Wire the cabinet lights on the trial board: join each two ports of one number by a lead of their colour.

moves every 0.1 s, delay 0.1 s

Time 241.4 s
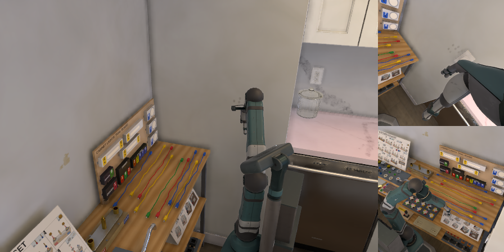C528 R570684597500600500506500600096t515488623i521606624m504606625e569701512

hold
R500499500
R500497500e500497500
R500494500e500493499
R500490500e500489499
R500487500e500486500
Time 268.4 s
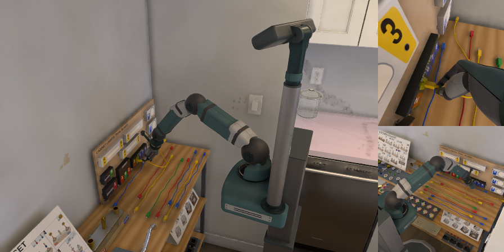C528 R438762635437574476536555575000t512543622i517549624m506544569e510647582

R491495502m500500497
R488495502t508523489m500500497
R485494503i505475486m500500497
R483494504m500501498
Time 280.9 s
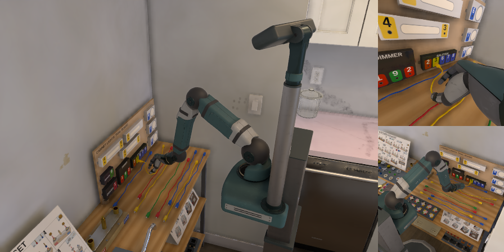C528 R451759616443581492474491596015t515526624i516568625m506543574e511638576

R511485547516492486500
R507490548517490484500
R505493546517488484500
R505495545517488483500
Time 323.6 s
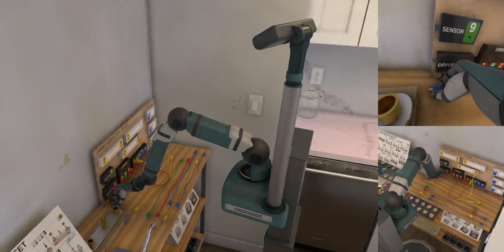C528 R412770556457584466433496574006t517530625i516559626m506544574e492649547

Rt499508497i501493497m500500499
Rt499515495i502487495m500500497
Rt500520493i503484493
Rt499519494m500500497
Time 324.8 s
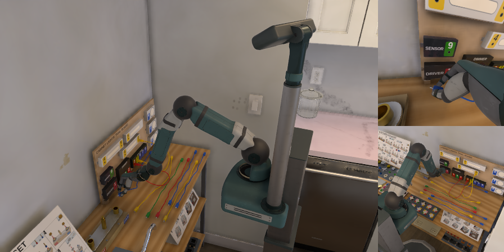C528 R423755565454583468440497580003t517533624i516557625m506544565e502631551

R547480537497512499500t500514495i502487495m500501498
R548484538497513499500t501515495i502485494
R548485539497514500500t501517494i503483493
R549487539497515500500
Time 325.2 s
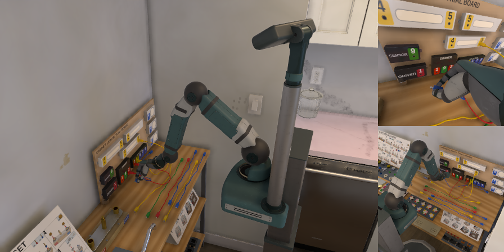C528 R441747578450582473453501588002t517534624i516557625m506545563e511623556

R549488539497515499500
R549490540497516499500
R549490540497516500500
R550491540497517500500
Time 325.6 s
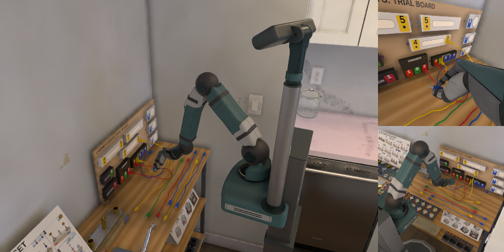C528 R462742594445581480474506596002t517534624i516556625m506545563e522615562

R550492540497517500500
R550492540497518500500
R550492540497518501500
R550493540497518501500
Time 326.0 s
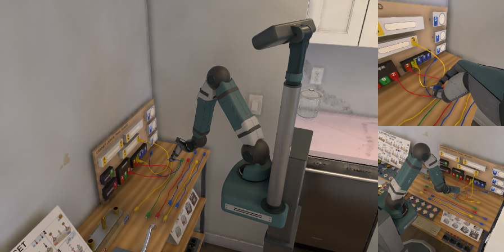C528 R483738610441580491498510599002t517534624i516556625m506545563e534610568

R550494540497518500500
R551494540497518501500
R551494540497518501500
R551493540498518501500
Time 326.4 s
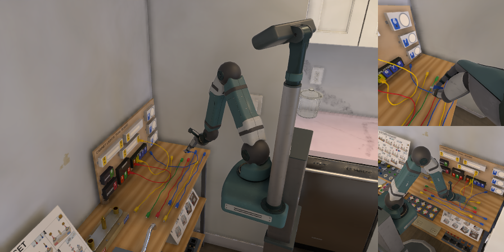C528 R503735626438579503524515596002t517534624i516556625m506545563e545608571

R551492540498517501500
R552493540498517501500
R552493540498516501500
R552492539498516501500t502516494
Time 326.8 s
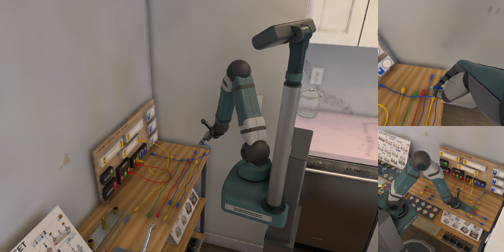C528 R524731642439577516547519586002t517534624i516556625m506545563e556606574

R551491539499515501500
R547491536499513501500
R540492530499511501500
R531494523500507500500
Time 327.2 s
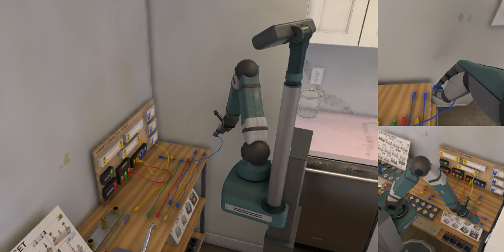C528 R547727659442577528565523573002t518534624i516556625m506545563e566607577

R522495516500505500500t500513496i502486495
R513497508t500508498i501491497
Rt500506499i501493498
hold
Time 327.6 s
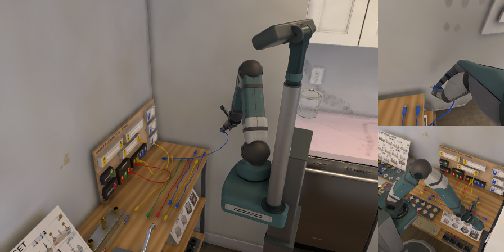C528 R554726665444577531569523568002t518534624i516557625m506545563e568607578

Rt500507498
hold
hold
R491503498500498500500
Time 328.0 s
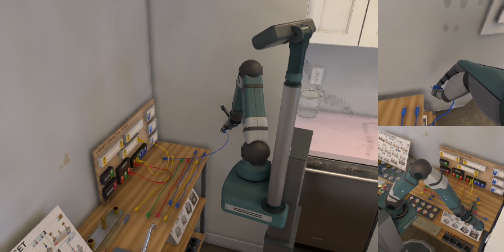C528 R555726665444577531569523568003t518533624i516557625m506545563e568607578

R481506496500496500500
R470512493500494500500
R462517491499493501500
R453522492497492502500
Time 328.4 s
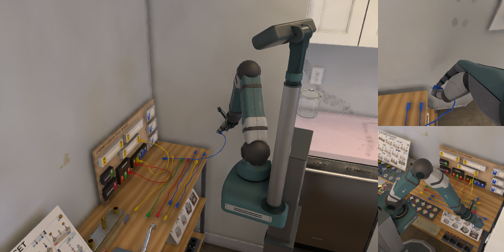C528 R545730663442577527565523573003t518533624i516557625m506545563e563610581

R446524494496492502500
R442524497496492502500t499508498i501492497
R441522500496493502500t500510497i502490496
R440520504495493502500t500512496i502489495
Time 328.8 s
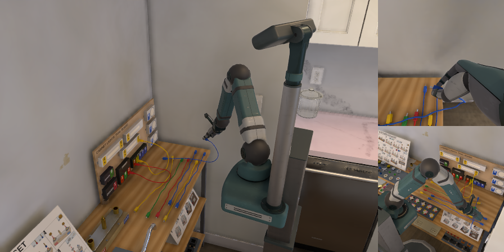C528 R522740661437576516555529578003t518533624i516556625m506545563e552618587

R439518507495494502500t500514495i502487495
R438516509495495502500t500515495i502486495
R439514510494496502500t501517494i503484494
R439512510494496501500
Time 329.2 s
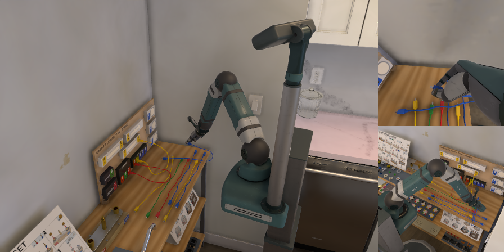C528 R496747665434575504547537580002t518534624i516556625m506545563e539629592

R439510510495496501500
R438509506495497501500
R439508500495497501500
R444508487496496500500
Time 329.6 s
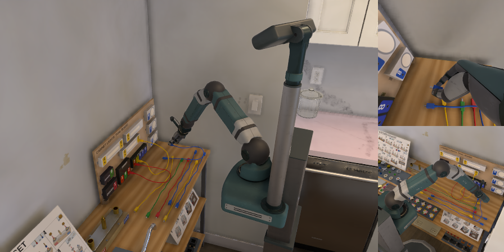C528 R473752668433574495543543579002t518534624i517556625m506545563e530638593

R452509472496495500500
R466510457496495500500
R477510449497495500500t501513496i502486495
R480510455497495500500t500508498i501491497
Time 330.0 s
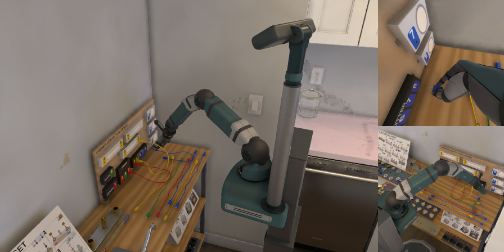C528 R451756655434574485537549579002t518534624i517556625m506545563e518644588

R478509468498496500500t500506498i500493497
R479507485499497500500
R483503498t498508498i501492498
R490501502
